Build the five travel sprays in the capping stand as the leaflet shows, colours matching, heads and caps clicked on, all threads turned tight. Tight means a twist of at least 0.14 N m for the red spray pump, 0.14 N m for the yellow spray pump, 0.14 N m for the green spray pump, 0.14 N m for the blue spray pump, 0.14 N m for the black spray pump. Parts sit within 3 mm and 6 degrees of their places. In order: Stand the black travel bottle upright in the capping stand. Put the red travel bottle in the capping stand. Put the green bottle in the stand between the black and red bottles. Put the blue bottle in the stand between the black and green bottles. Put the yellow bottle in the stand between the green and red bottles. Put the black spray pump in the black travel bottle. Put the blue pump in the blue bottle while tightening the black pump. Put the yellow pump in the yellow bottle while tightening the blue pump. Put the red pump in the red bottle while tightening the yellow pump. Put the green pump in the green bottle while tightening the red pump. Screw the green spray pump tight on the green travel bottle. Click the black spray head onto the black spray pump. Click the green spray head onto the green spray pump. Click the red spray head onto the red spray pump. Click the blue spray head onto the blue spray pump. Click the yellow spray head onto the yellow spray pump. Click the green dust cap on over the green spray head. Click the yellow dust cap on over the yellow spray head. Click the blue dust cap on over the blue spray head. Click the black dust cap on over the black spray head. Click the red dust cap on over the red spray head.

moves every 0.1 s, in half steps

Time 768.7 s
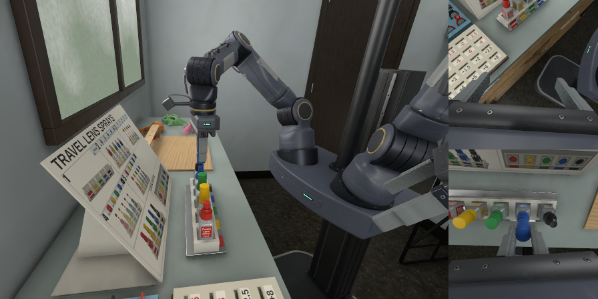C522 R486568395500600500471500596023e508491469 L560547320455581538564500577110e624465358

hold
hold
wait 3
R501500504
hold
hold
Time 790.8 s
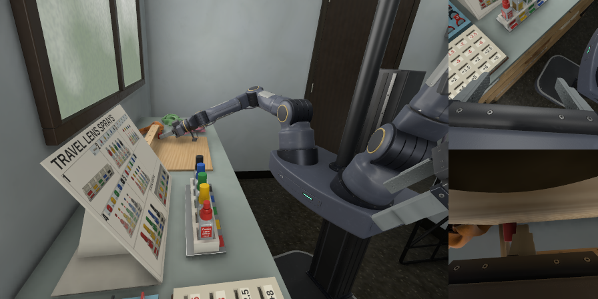C522 R421599522411544488513500401000e543543552 L560547320455581538564500577110e624465358

R540476499
R553468505
R555466507500500500527
R549470506
R539476503
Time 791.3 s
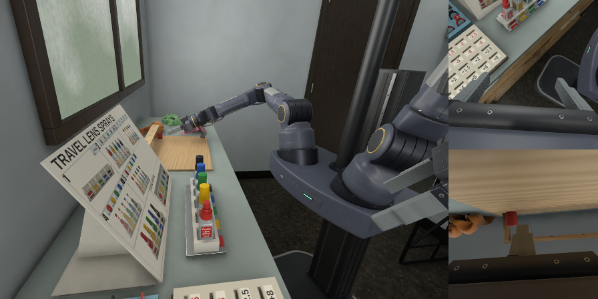C522 R433592523411544488513500401000e554537555 L560547320455581538564500577110e624465358

R522486501
hold
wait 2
R502498500
hold
hold
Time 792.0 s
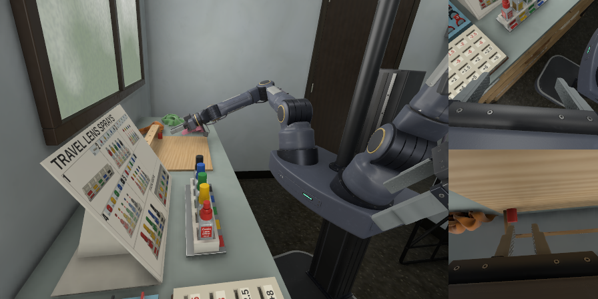C522 R436590524411544488513500401027e556535556 L560547320455581538564500577110e624465358

R498490498501520492509
R494482497500540482500
R491476493499556476500
R493478495497560474500
R497480494495552478500
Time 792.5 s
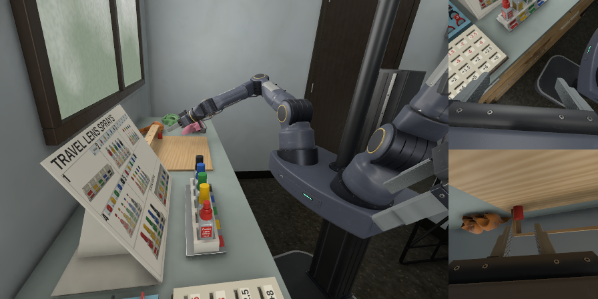C522 R434586523420557517479500402036e544526551 L560547320455581538564500577110e624465358

R499484496496538484500
R502490498499520492500
hold
hold
R502498500500500500500
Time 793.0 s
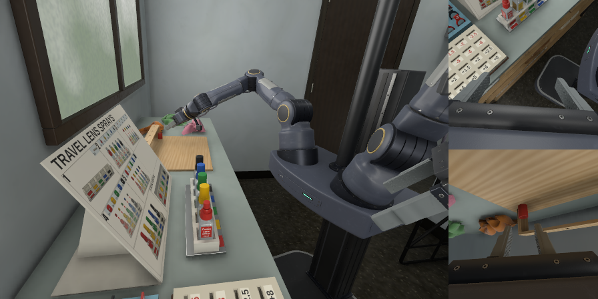C522 R434584523428563530462501407036e537522547 L560547320455581538564500577110e624465358

R498502500
R481518508
R460536517498500500500
R446548523
R447548525
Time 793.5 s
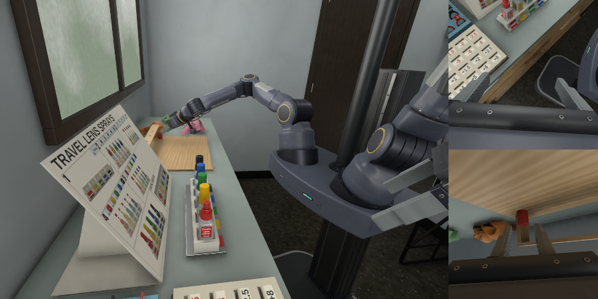C522 R425592526428563530462500408036e532529546 L560547320455581538564500577110e624465358

R458538519500500500500
R472524514
R487512506
hold
hold
R502498500500500500478
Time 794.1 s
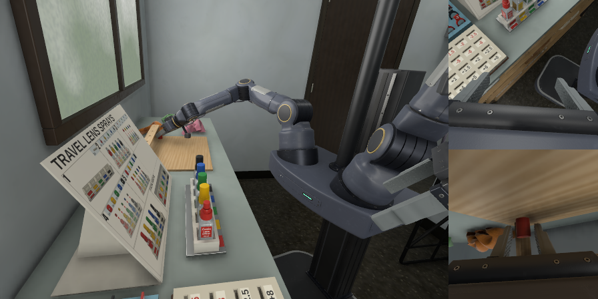C522 R419598529429563529462500408036e528534544 L560547320455581538564500577110e624465358

hold
hold
hold
hold
hold
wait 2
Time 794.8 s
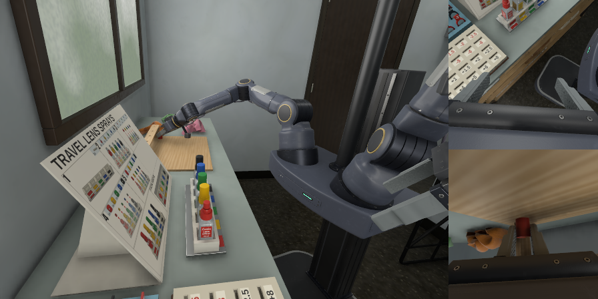C522 R419598528429563529462500408023e528534544 L560547320455581538564500577110e624465358

R525476491e517488508
R548456478500498500500
R563444456500492500500
R562446434500484500500
R556456398500468500500
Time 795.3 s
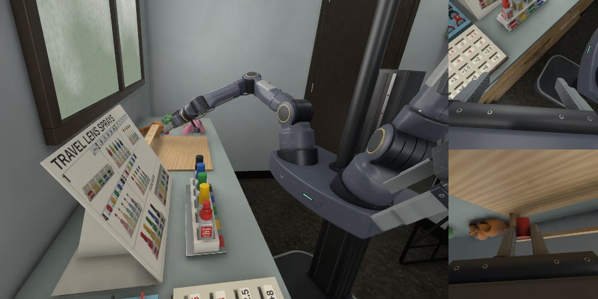C522 R431587518426563524469500405023e535526546 L560547320455581538564500577110e624466358

R550466371500454500500e520466499
R548470353500448500500e510474497
R548472351500446500500e501474492
R547472349500444500500e492470485
R547472349498444500500e485470480
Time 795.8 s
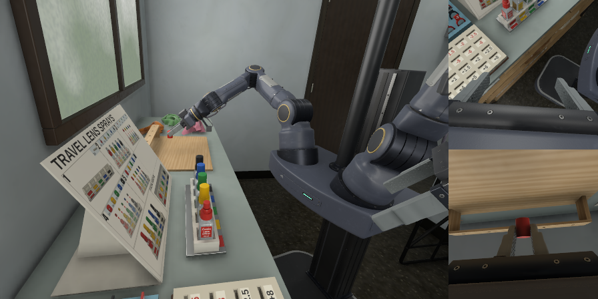C522 R444580481423563488515500401023e537517545 L560547320455581538564500577110e624465358

R550472351498446500500e479470474
R552472352500446500500e472470469
R552472352500446500500e465468464
R552474354500446500500e458468457
R552474356498446500500e455470451
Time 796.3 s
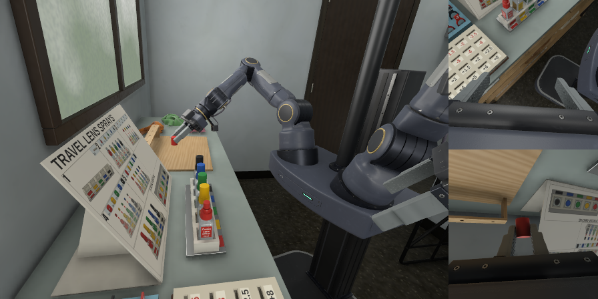C522 R456573443437563454559500419023e529510536 L560547320455581538564500577110e624465358

R554470354498444500500e453470446
R555472358500446500500e446480442
R557470358500446500500e438500441
R553472362500448500500e430528444
R555472362498448500500e420554440
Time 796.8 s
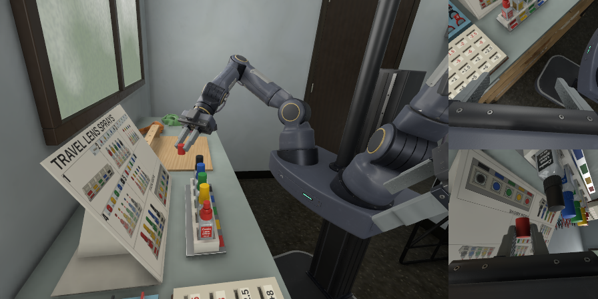C522 R470566406466563430590500456023e514508521 L560547320455581538564500577110e624465358

R555472364498448500500e417568430
R557472364500446500500e419568416
R558472366500446500500e424570397
R558472366500448500500e433568382
R554474372498450500500e448558374
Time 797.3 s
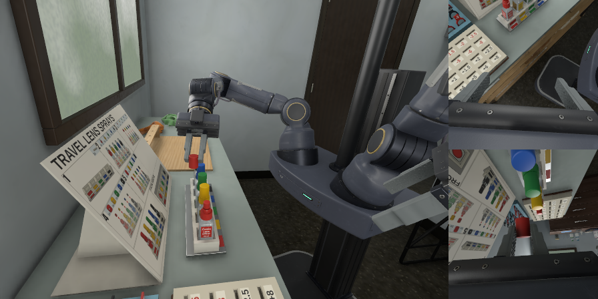C522 R485559370502563423600499502023e494525498 L560547320455581538564500577110e624466358

R551480381498452502500e461552370
R541500408498462502500
R530522434500474500500
R518538463500486500500
R508538487500494500500
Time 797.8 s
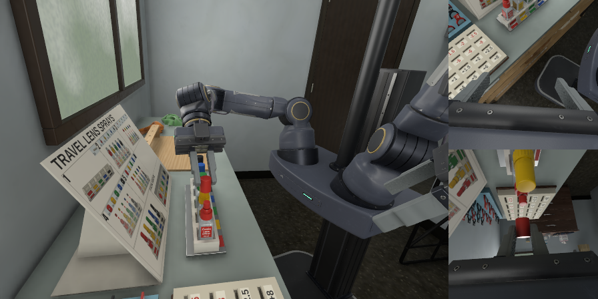C522 R493563351522563426596499528023e488536473 L560547320455581538564500577110e624465358

R502524500
hold
hold
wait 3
R501500504
hold
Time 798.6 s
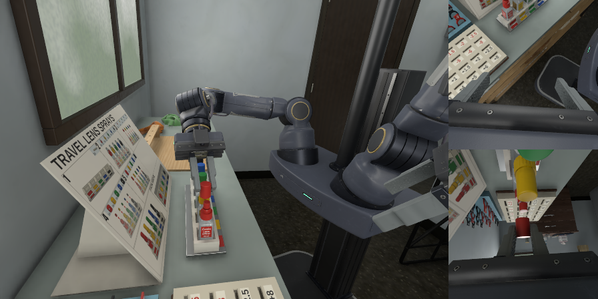C522 R493566352523563426596499528023e488538473 L560547320455581538564500577110e624465358

hold
hold
R506510501498500502500
R510524501498502502500
R508530501
R504528501
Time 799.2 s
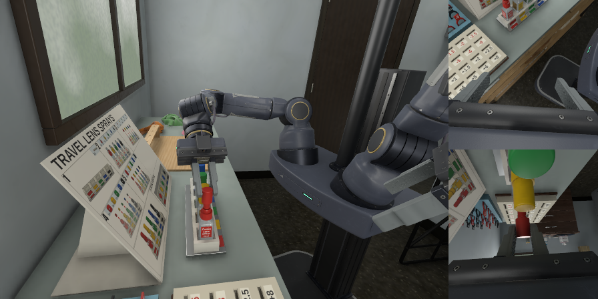C522 R494570351521563425596500528023e488540474 L560547320455581538564500577110e624465358

R500526502
R500526502
R500524500
R502522502
R500516502
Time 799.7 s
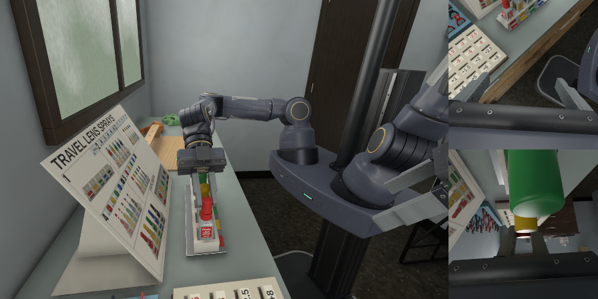C522 R494575351521562425596500528023e488543474 L561547320455581538564500577110e624465358

hold
R502514500
hold
hold
R502508502
R502500502
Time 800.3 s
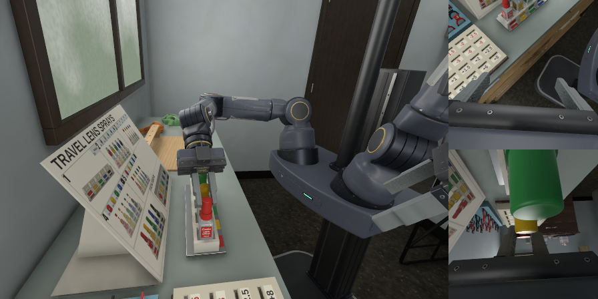C522 R494575352521562424596500528023e488544474 L560547320455581538564500577110e624465358

R502494502
R502488502
R502486502
hold
hold
hold
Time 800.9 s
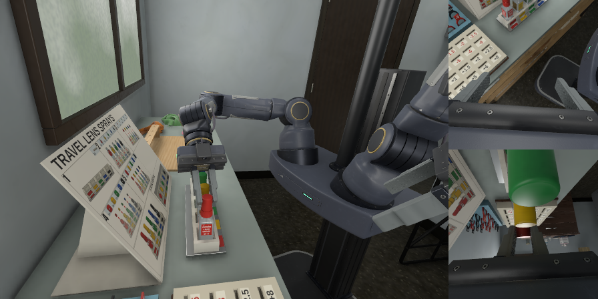C522 R494574352521563425596500528023e488542474 L560547320455581538564500577110e624465358

R500504502
R500508502500500500513
hold
hold
hold
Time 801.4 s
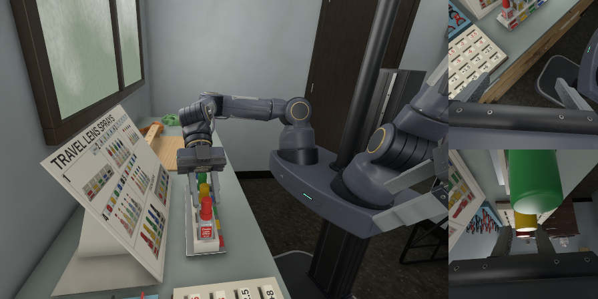C522 R494575352521563425596500528036e488543474 L560547320455581538564500577110e624465358

hold
hold
R504470503502498502500
R507444505506494503524
R520434516519476510500
R534446528534458514500
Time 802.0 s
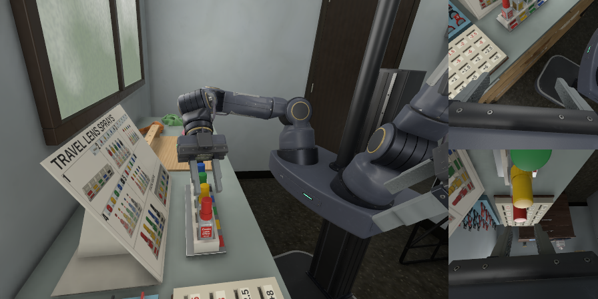C522 R495566353525568431594501535036e488536471 L560547320455581538564500577110e624465358

R539462537541450521500
R539474539541448525500
R537482540540446531500
R533484538539446533500
R531484538535444538500
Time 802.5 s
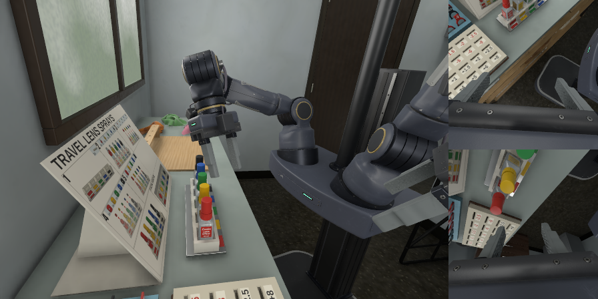C522 R504559362528592473568501573060e493520455 L560547320455581538564500577110e624465358

R529482537531446540500
R529482537526446543500
R527480535522448544500
R522480531516450544500
R519480526511456541500e521468493
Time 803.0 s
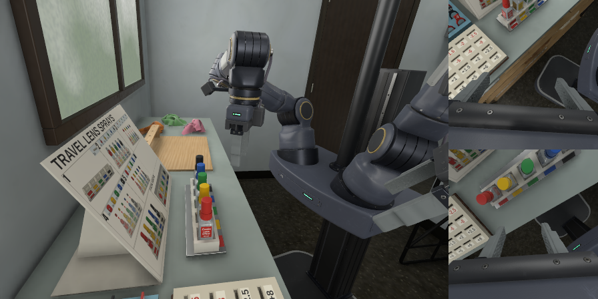C522 R511555371496600500526501597060e501508448 L561547320455581538564500577110e624465358

R516484518508466531500
R512488513505476522500
R505494507502488512500
hold
hold
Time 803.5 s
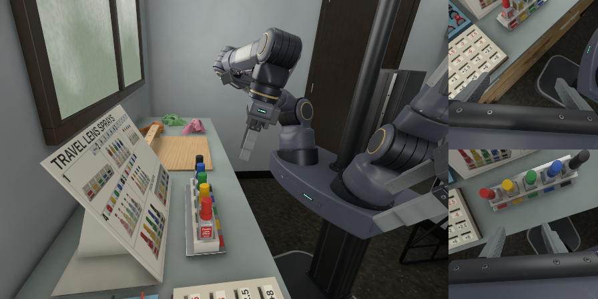C522 R513552373479598501507500600060e504504447 L561547320455581538564500577110e624465358

hold
R502498504
hold
hold
hold
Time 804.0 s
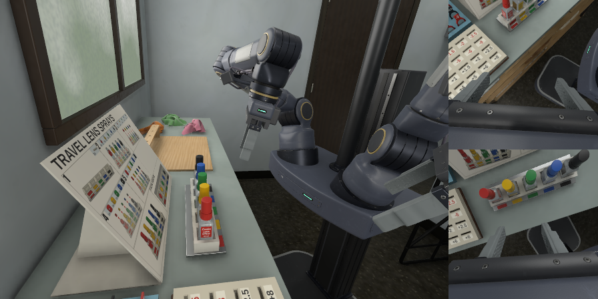C522 R513552373479598501508500600060e504504447 L561547320455581538564500577110e624465358

hold
hold
hold
hold
hold
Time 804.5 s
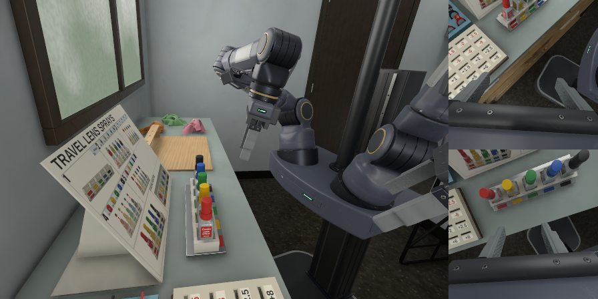C522 R513552373479598501508500600060e504504447 L561547320455581538564500577110e624465358

done
